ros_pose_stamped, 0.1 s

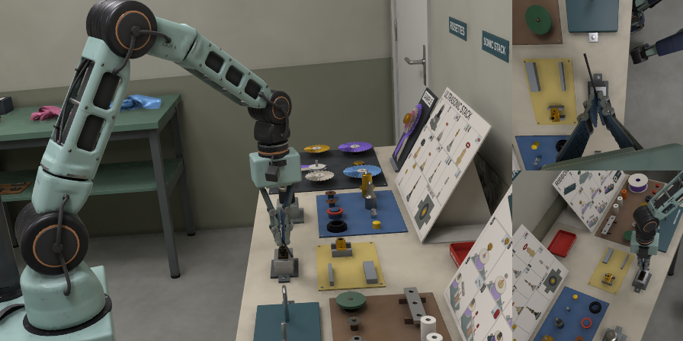R 469 154 86, 0 0 -100, -100 9 0, 3. Base. Camera 131 -1048 646, 23 92 -31, 96 -27 -10
pose: {position: {x: 0.4688, y: 0.1545, z: 0.0860}, orientation: {x: 0.675, y: -0.737, z: 0.000, w: 0.000}}
gripper: {position: 0.0031}
base: {forward: 0.0000, left: 0.0000, turn_left: 0.000}

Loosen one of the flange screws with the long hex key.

pose: {position: {x: 0.4668, y: 0.1544, z: 0.0859}, orientation: {x: 0.473, y: -0.881, z: 0.003, w: 0.003}}
gripper: {position: 0.0000}
